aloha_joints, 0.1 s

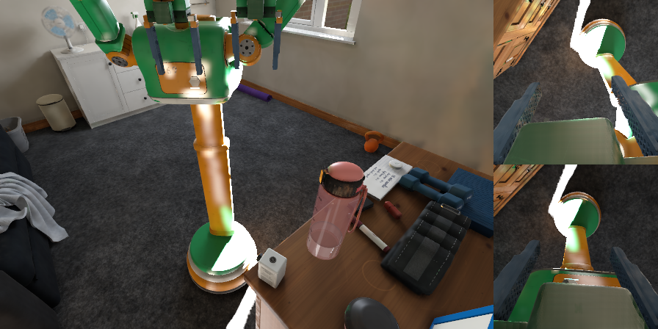R joints 144 0 -88 81 -36 98 -94, 226 36 408, 0 0 -100, 0 -100 0, 80. L joints 22 137 27 119 -24 103 -141, 182 212 407, 0 0 -100, 0 -100 0, 80. Torso joints 891. Camera 793 243 585, -78 -8 -63, -8 100 -2
[0.388, 2.383, 0.463, 2.077, -0.423, 1.790, -2.457, 1.00, 2.515, 0.008, -1.539, 1.420, -0.634, 1.716, -1.639, 1.00, 0.891]

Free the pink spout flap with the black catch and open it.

[0.393, 2.374, 0.454, 2.073, -0.429, 1.793, -2.454, 1.00, 2.515, 0.006, -1.539, 1.419, -0.633, 1.717, -1.639, 1.00, 0.891]
